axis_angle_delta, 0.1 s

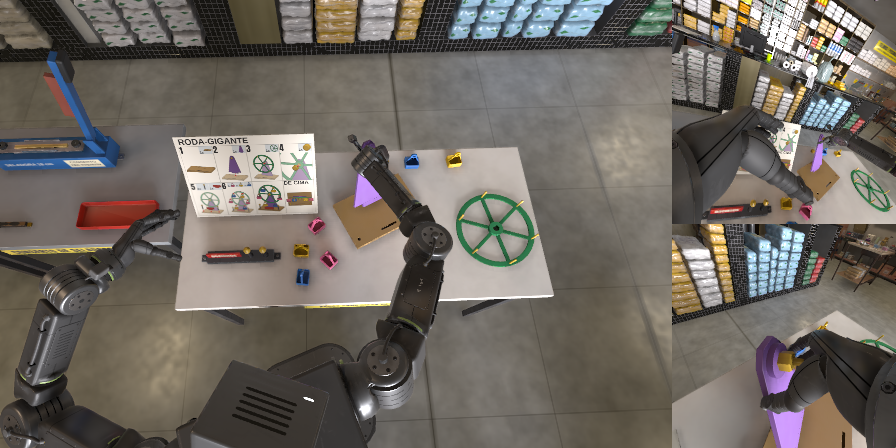R 660 -471 197, 42 17 -89, 14 -98 -12, 40, tips 14 5 105, 14 79 104, 5 38 53, -8 36 47, -18 35 43. L 480 79 505, -17 -87 -47, -98 19 0, 81, tips 13 10 103, 18 -89 104, 3 -89 105, -11 -90 102, -24 -88 86. Base. Camera 123 -128 1228, 33 -14 -93, -38 -92 1

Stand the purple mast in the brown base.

right position: 0.2 -0.2 0.3; rotation: 0.64 -0.65 -0.42 1.2; gripper: 2.5; thumb: 0.4 4.3 -1.2; index: 0.4 -5.2 -1.4; ring: 0.0 0.0 0.0; little: 0.1 -0.1 0.1
left position: 0.0 0.0 0.0
base: 0.0 0.0 0.0
